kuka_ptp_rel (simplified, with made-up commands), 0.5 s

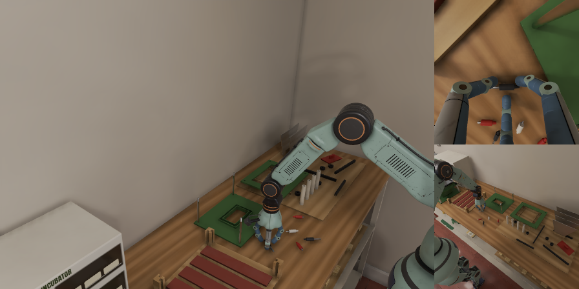R joints -9 46 97 -1 32 73, 512 88 840, 0 0 -100, 45 -89 0, 36, tips 0 -26 146, 23 13 147, -22 13 147. Torso joints 311. Base. Camera 68 1031 1739, 53 -73 -44, -80 -60 2

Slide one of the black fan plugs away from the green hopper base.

PTP_REL {A1 -0.01, A2 0.39, A3 -0.11, A4 -0.01, A5 -0.28, A6 0.02}
GRIP(26.2)
SET_thumb({thumb_x 0.0, thumb_y 3.8, thumb_z 0.4})
SET_index({index_x -4.8, index_y -2.0, index_z -0.1})
SET_middle({middle_x 3.9, middle_y -2.1, middle_z 0.2})
